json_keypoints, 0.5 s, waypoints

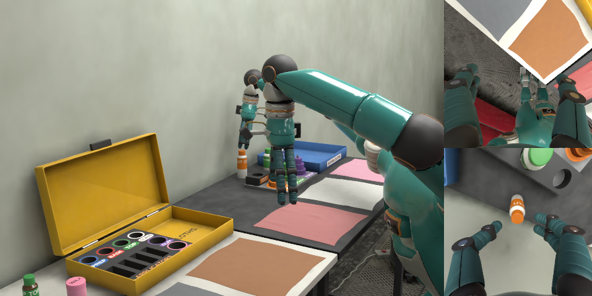R 470 -643 137, 17 -2 -99, 14 99 0, 53, tips 0 -36 145, 12 35 147, -12 35 146. L 502 208 247, 0 0 -100, 0 -100 0, 126, tips 0 75 145, 12 -74 147, -12 -74 147. Base. Camera 708 1255 597, -8 -97 -24, -100 9 -3
{"right": {"points": [449.7, -640.9, 254.8, 465.0, -679.6, 136.4, 475.4, -607.0, 136.7], "thumb": [0.0, -35.9, 145.3], "index": [11.5, 34.5, 146.5], "middle": [-11.5, 34.5, 146.4]}, "left": {"points": [502.2, 207.8, 366.5, 502.2, 134.7, 246.6, 502.2, 280.8, 246.5], "thumb": [0.0, 75.1, 145.4], "index": [11.5, -74.1, 146.5], "middle": [-11.5, -74.1, 146.5]}, "base": [0.0, 0.0, 0.000]}

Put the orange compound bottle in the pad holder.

{"right": {"points": [452.1, -642.2, 179.1, 467.7, -681.6, 60.9, 478.2, -608.6, 61.0], "thumb": [0.0, -36.6, 145.4], "index": [11.5, 34.6, 146.6], "middle": [-11.5, 34.7, 146.4]}, "left": {"points": [502.1, 207.9, 366.6, 502.1, 134.8, 246.6, 502.1, 280.9, 246.5]}, "base": [-0.1, -0.1, 0.000]}
